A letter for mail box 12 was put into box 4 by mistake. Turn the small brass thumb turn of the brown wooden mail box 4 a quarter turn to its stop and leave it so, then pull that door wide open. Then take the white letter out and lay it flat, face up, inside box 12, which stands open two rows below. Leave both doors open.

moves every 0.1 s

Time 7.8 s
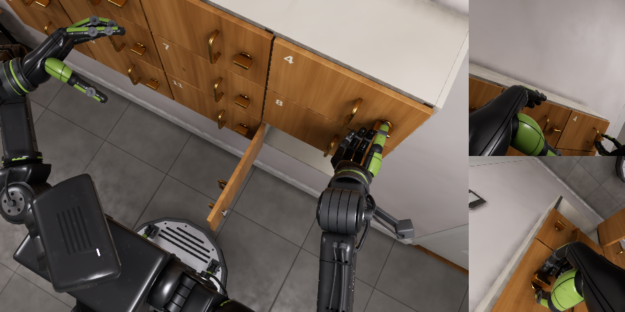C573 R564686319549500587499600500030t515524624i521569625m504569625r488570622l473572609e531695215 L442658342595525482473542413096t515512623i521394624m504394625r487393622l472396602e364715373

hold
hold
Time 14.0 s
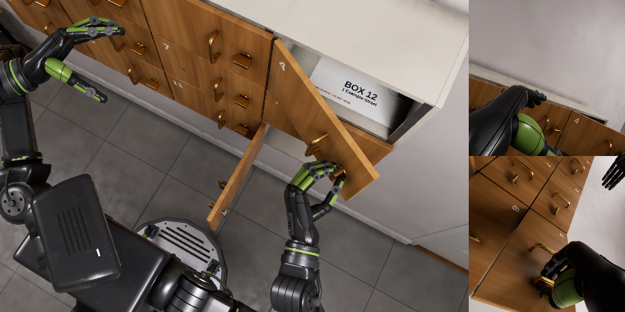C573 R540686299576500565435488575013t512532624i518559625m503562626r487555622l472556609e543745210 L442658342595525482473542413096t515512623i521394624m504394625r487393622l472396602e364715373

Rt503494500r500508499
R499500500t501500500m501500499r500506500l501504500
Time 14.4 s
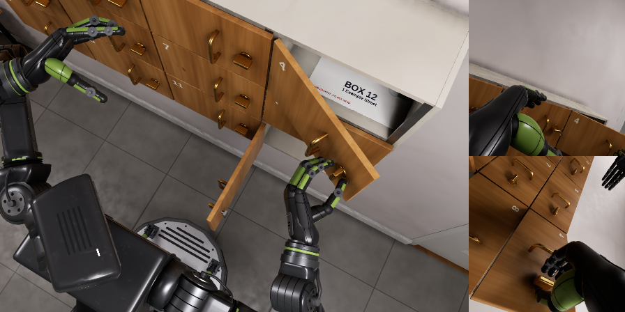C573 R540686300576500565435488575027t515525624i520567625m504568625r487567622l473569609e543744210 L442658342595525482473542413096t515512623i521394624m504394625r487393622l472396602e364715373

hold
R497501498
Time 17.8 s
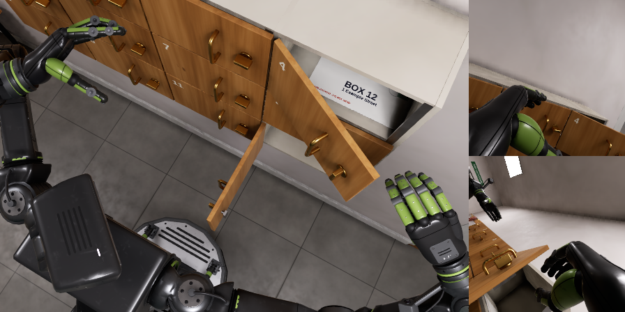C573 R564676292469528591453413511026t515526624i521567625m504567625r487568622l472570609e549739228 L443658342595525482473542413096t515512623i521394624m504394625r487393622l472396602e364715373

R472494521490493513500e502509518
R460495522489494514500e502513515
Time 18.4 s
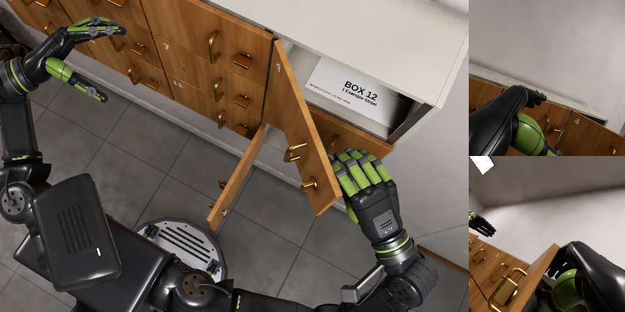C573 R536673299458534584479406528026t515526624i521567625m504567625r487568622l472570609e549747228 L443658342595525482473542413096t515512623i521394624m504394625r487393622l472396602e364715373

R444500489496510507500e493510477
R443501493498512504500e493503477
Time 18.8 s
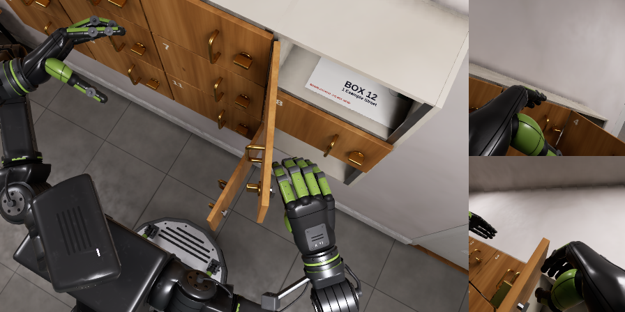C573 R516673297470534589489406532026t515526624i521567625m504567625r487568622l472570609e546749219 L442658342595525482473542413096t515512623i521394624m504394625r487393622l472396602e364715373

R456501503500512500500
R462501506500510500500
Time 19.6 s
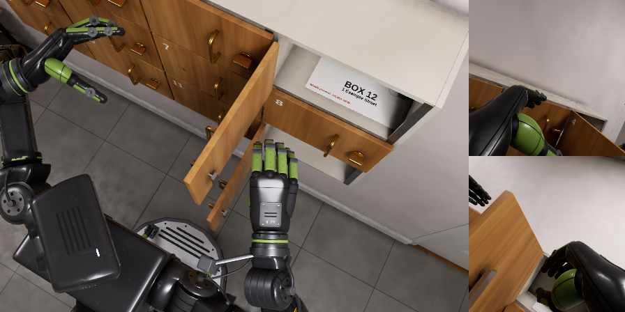C573 R508678306502551586503414551026t515526624i521567625m504567625r487568622l472570609e539725204 L442658342595525482473542413096t515512623i521394624m504394625r487393622l472396602e364715373

R542520524480514501500
R540523524480514503500
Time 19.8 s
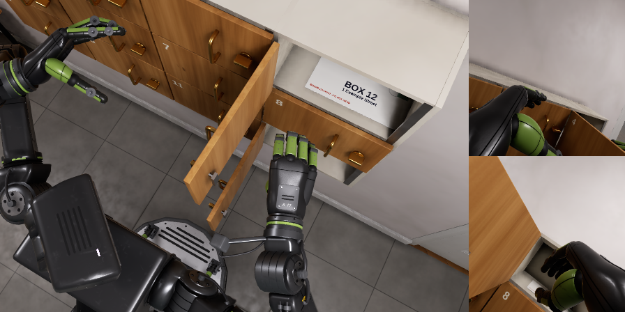C573 R520684312511567574511425566026t515526624i521567625m504567625r487568622l472570609e536717203 L442658342595525482473542413096t515512623i521394624m504394625r487393622l472396602e364715373

R539526525481514504500
R538527526481515504500
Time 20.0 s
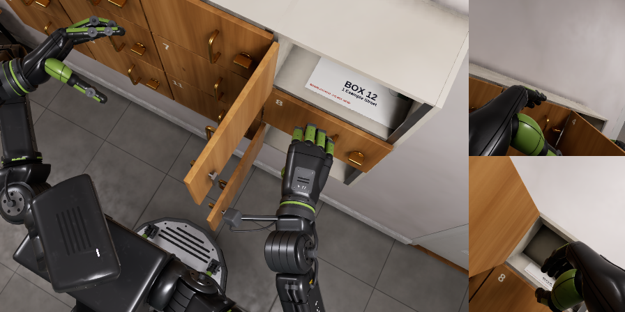C573 R526689316515574565519433572026t515526624i521567625m504567625r487568622l472570609e532708203 L442658342595525482473542413096t515512623i521394624m504394625r487393622l472396602e364715373

R535525524482514504500
R520515515489508502500
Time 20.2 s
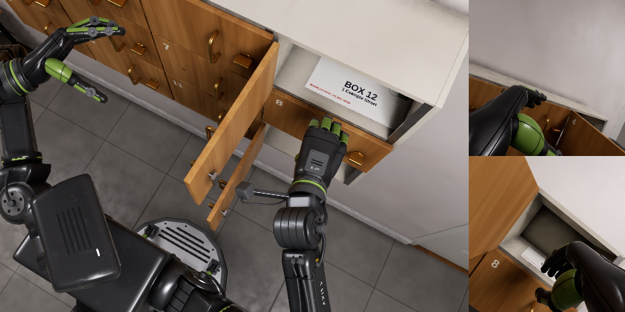C573 R535696322519585550530447579026t515526624i521567625m504567625r487568622l472570609e529699207 L442658342595525482473542413096t515512623i521394624m504394625r487393622l472396602e364715373

R506506505
hold
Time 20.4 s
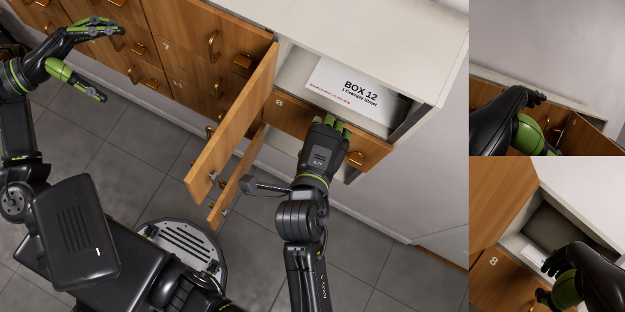C573 R536696322519585549531448580026t515526624i521567625m504567625r487568622l472570609e529697208 L442658343595525482473542413096t515512623i521394624m504394625r487393622l472396602e364715373

hold
hold
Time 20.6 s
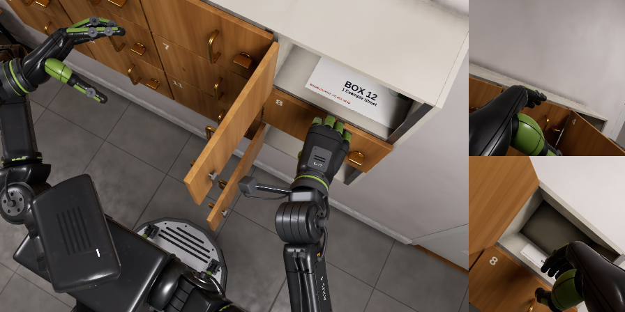C573 R536696322519585549530447579026t515526624i521567625m504567625r487568622l472570609e529697208 L442658342595525482473542414096t515512623i521394624m504394625r487393622l472396602e364715373

Rt502500500i500502500m500503500r500503500l500503500
Rt514515499i500511500m500510500r500511500l502508500
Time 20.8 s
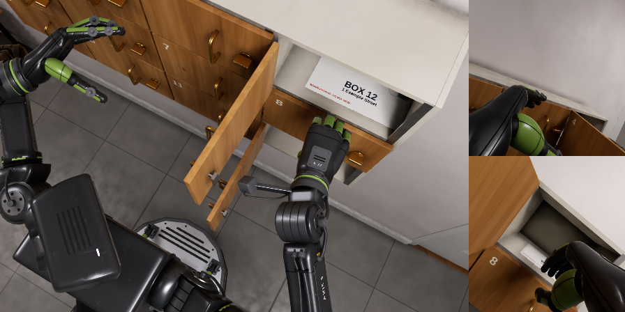C573 R536696322519585549530447579027t516526624i521568625m504569625r487570622l472571609e529697208 L442658342595525482473542413096t515512623i521394624m504394625r487393622l472396602e364715373

Rt515526492i499515501m500515503r501515502l502514499
Rt513531486i499515501m500515503r501515501l503514498
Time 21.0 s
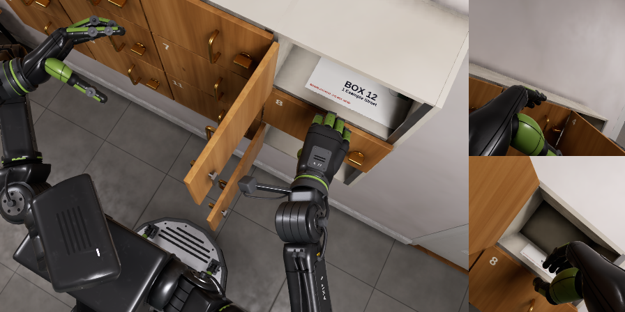C573 R536696322519585549530447579020t528544620i521579626m504580627r488580623l474581609e529697208 L442658342595525482473542413096t515512623i521394624m504394625r487393622l472396602e364715373

Rt509530482i499511500m500515501r500515500l501513497
Rt506522485i500509500m500515500r500515499l500510498
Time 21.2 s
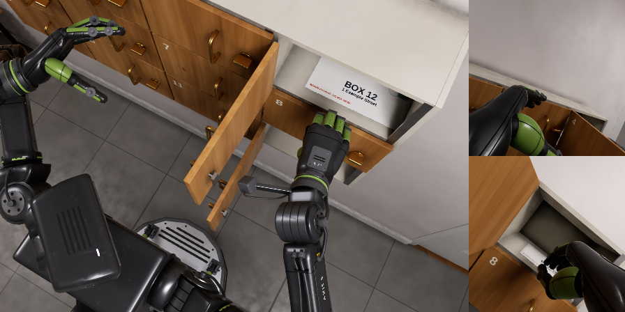C573 R536696322519585549530447579010t533562609i520586626m504588628r488589623l475589607e529697208 L442658342595525482473542413096t515512623i521394624m504394625r487393622l472396602e364715373

Ri500507500m500514499r500515498l499507498
Rt503506495m500514498r500511499l499505499
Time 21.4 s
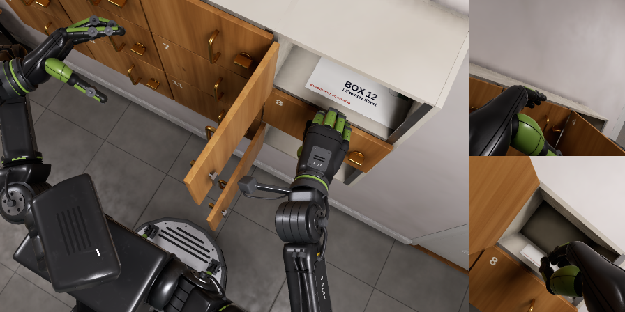C573 R536696322519585549530447579009t535570604i520591626m504598627r488599622l474593606e529697208 L442658342595525482473542413096t515512623i521394624m504394625r487393622l472396602e364715373

Rt502502498i500504500m500510497r500508499l499504499
Rt506501498i500504500m500507498r499505500
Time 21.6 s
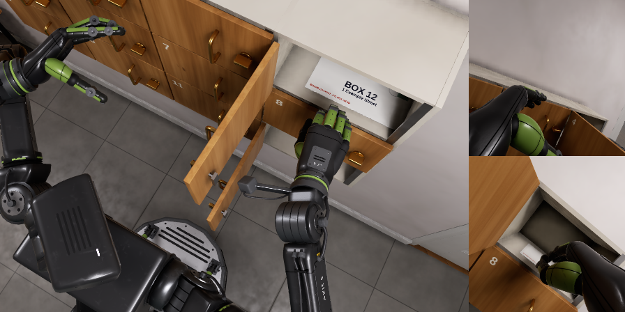C573 R536696322519585549530447579011t537572603i520592626m504604626r488603622l474596606e529697208 L442658342595525482473542413096t515512623i521394624m504394625r487393622l472396602e364715373

Rt516501494i500504500r500504500l499504499
Rt516502493i500504500m500501500
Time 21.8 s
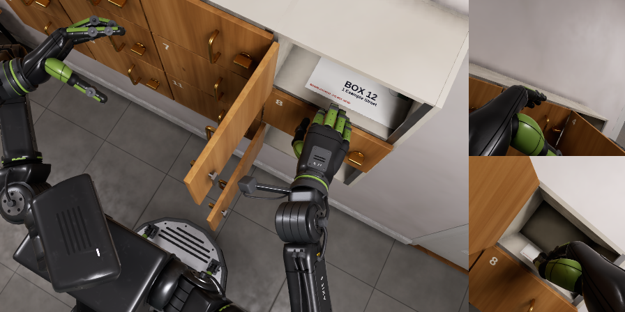C573 R536696322519585549530447579014t548572599i520596626m504606625r488606622l473599605e529697208 L442658342595525482473542413096t515512623i521394624m504394625r487393622l472396602e364715373

Rt515503492i500504500r500501500l499504498
R502502501t513504489i500505499l499505497
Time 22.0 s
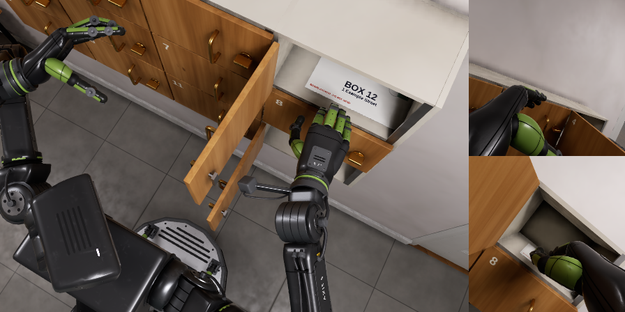C573 R536696322519585549530447579014t554574595i520598626m504607625r488607622l473600604e529697208 L442658342595525482473542413096t515512623i521394624m504394625r487393622l472396602e364715373

R515509513500502501500t512504488i501506498
R529516526500503501500t509505488i501506498
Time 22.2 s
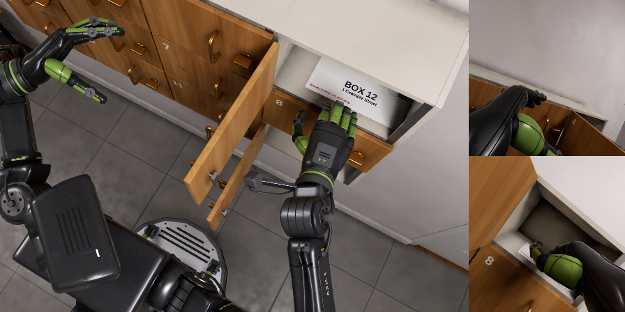C573 R540699325519585549532448579012t564577586i521602625m504606625r488607622l471604602e529696210 L442658342595525482473542414096t515512623i521394624m504394625r487393622l472396602e364715373

R536520532500503500500t506503492i500504499
R536520533500503499500t503502496i500500501
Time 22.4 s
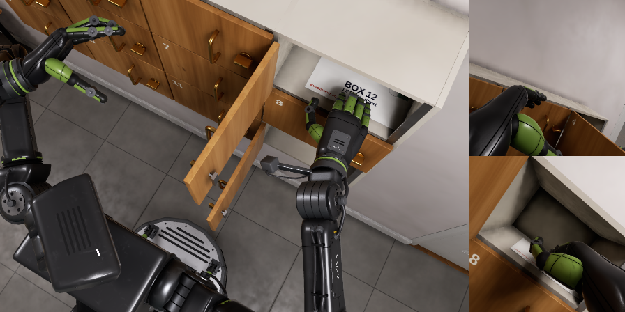C573 R549703333520585548534448578011t568580581i521605624m504606625r488607622l471604602e530694215 L442658343595525482473542413096t515512623i521394624m504394625r487393622l472396602e364715373

R532520531501503500500i500501500
R528520528501502500500
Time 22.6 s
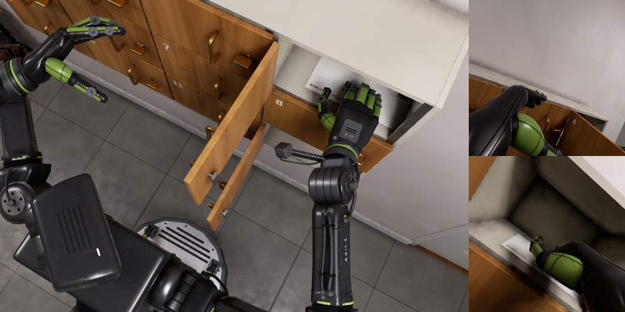C573 R555707339521585548536448578011t569580580i521605624m504606625r488607622l471604602e532692221 L442658343595525482473542413096t515512623i521394624m504394625r487393622l472396602e364715373

R519519521
R510518514
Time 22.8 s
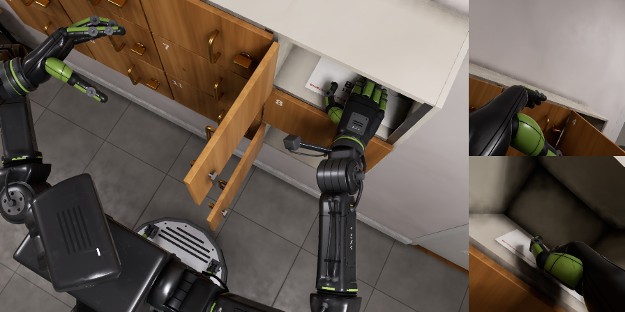C573 R559711344521585548536448577011t569580580i521606624m504606625r488607622l471604602e533692225 L442658343595525482473542413096t515512623i521394624m504394625r487393622l472396602e364715373

R504516507
R500513501
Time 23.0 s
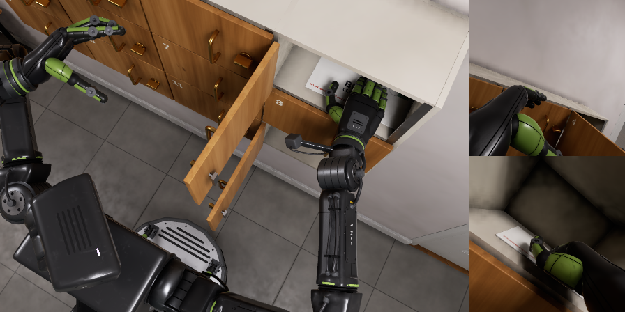C573 R560713345522585549535447577013t569580580i521608624m504608624r488607622l471604602e533692227 L442658342595525482473542413096t515512623i521394624m504394625r487393622l472396602e364715373

R499510499i500499500m500498501
Ri500495502m501495503
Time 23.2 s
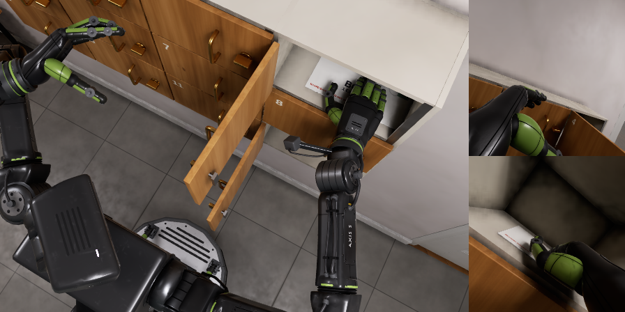C573 R559714345522584549535446576015t569580580i521609623m504610624r488608621l471604602e534692226 L442658342595525482473542414096t515512623i521394624m504394625r487393622l472396602e364715373

Ri500492503m501491503r500498500
Ri500494503m502489504r500497501
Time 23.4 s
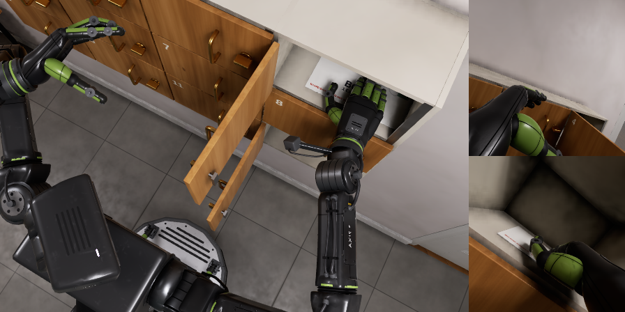C573 R560714345522584550535445576013t569580580i521607624m504609625r488607621l471604602e534692226 L442658342595525482473542413096t515512623i521394624m504394625r487393622l472396602e364715373

Ri500491503m502486503r500498500
R498508501t499501500i500491503m501485502r500500501
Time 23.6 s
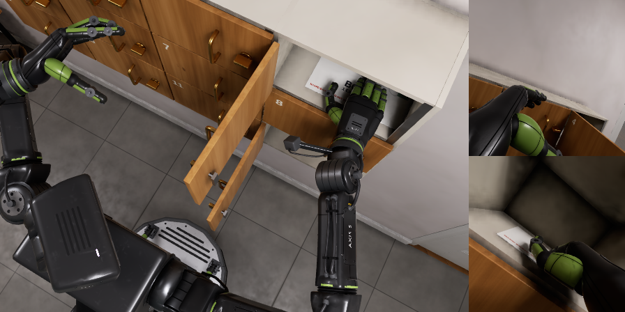C573 R560713345523583550535445576012t569580580i521605624m504607626r488605622l471604602e534692226 L442658342595525482473542413096t515512623i521394624m504394625r487393622l472396602e364715373

R497509501m501487501r500501500
R495510501t499500499
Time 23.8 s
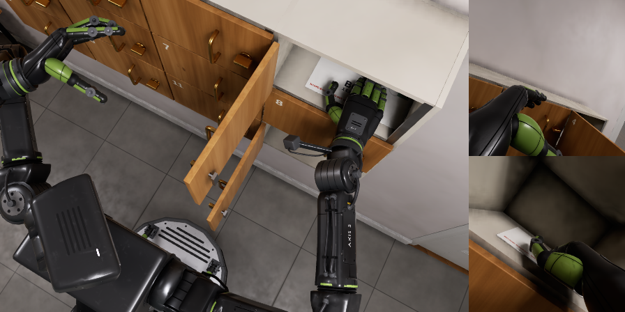C573 R559713345523583550535445575010t568581580i521605625m504607626r488606622l471604602e534692226 L442658342595525482473542413096t515512623i521394624m504394625r487393622l472396602e364715373

R494510501i500494502m501490501
R492509502497500501500t499500499i501495501m501490500
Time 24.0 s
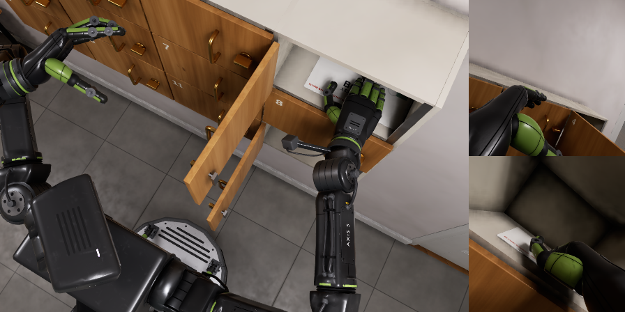C573 R558713345523583550536445575010t567580579i520605625m504606625r488607622l471604602e533692226 L442658342595525482473542413096t515512623i521394624m504394625r487393622l472396602e364715373

R491509503i501496501m502491500
R489509504t501500500i502497501
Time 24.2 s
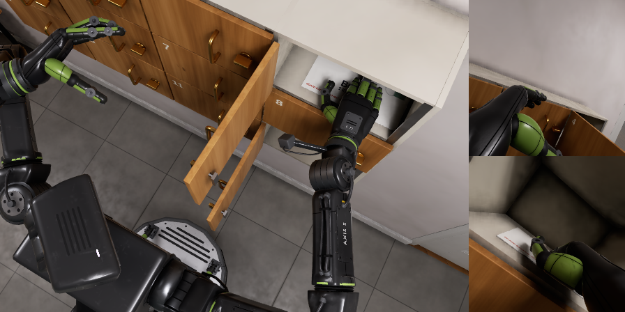C573 R557713346523583550536444575009t567581579i520604625m504605625r488607622l471604602e533691227 L442658342595525482473542413096t515512623i521394624m504394625r487393622l472396602e364715373

R488510505t502500501i503502500m502493501
R485510505i504506498m502495502
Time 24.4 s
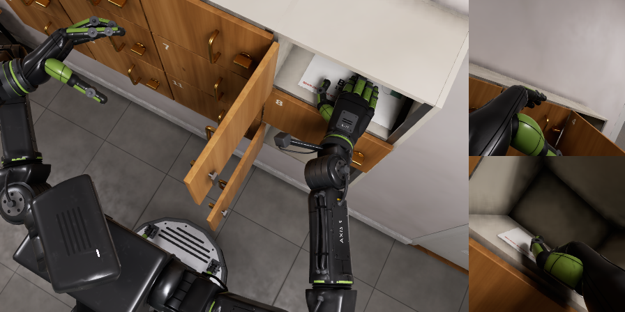C573 R555713346523583550536445575011t568580580i521606624m504606624r488607622l471604602e532690227 L442658342595525482473542414096t515512623i521394624m504394625r487393622l472396602e364715373

R484509503t501500501i505506498m501495503
R485508496i503502499
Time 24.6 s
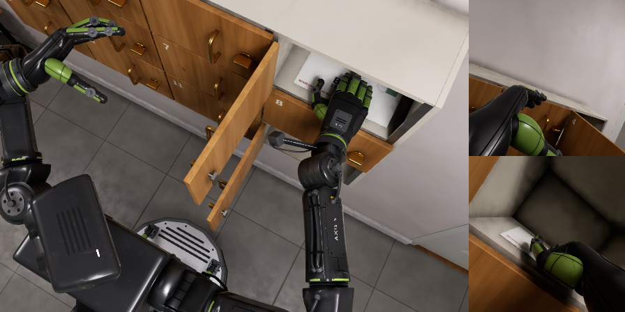C573 R553714347523583550536445575014t569580580i524610623m504609625r488607622l471604602e532689228 L442658342595525482473542413096t515512623i521394624m504394625r487393622l472396602e364715373

R486507488i499498501m501490504
R488507482i496496502m502487503r500498500
